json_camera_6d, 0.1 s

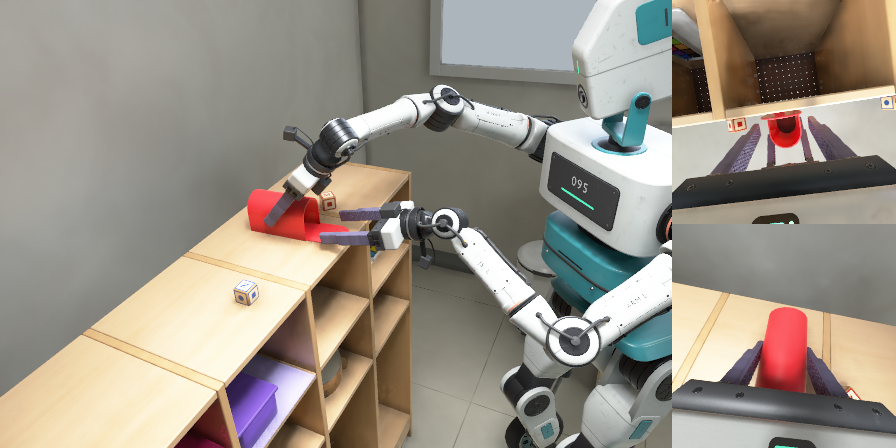R -129 -29 1220, -52 55 65, 42 -50 76, 74. L 0 6 1168, -86 3 51, -43 49 -76, 88. Camera 639, -8 -85 -52
{"right": {"position": [-0.129, -0.029, 1.220], "rotation": [-0.740, -0.672, -0.027, 0.424, -0.497, 0.757], "gripper": 0.074}, "left": {"position": [0.000, 0.006, 1.168], "rotation": [0.271, 0.870, 0.412, -0.430, 0.492, -0.757], "gripper": 0.088}}

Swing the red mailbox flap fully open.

{"right": {"position": [-0.129, -0.029, 1.219], "rotation": [-0.740, -0.672, -0.026, 0.424, -0.496, 0.757], "gripper": 0.064}, "left": {"position": [0.031, 0.000, 1.136], "rotation": [0.270, 0.871, 0.411, -0.437, 0.491, -0.754], "gripper": 0.092}}
